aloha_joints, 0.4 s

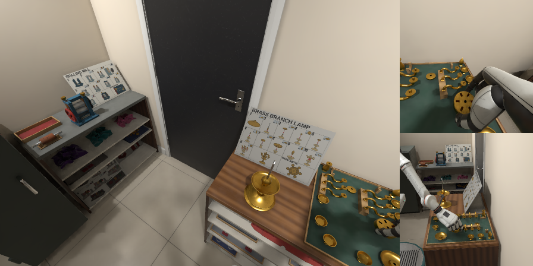R joints 36 33 110 95 16 -88, 642 -299 842, 22 26 -94, 77 -64 0, 41, tips 21 22 177, 22 109 178, 9 61 96, -14 57 86, -30 57 77. Torso joints 517. Base. Camera 14 199 1591, 63 40 -66, 53 -85 0
[0.628, 0.573, 1.916, 1.658, 0.279, -1.538, 0.30, 0.021, 0.022, 0.177, 0.022, 0.109, 0.178, 0.009, 0.061, 0.096, -0.014, 0.057, 0.086, -0.030, 0.057, 0.077, 0.517, 0.000, 0.000, 0.000]

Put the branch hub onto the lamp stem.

[0.555, 0.310, 2.110, 1.414, 0.225, -1.205, 0.20, 0.023, 0.044, 0.174, 0.024, 0.088, 0.175, 0.009, 0.062, 0.091, -0.015, 0.059, 0.081, -0.030, 0.058, 0.073, 0.517, 0.000, 0.000, 0.000]
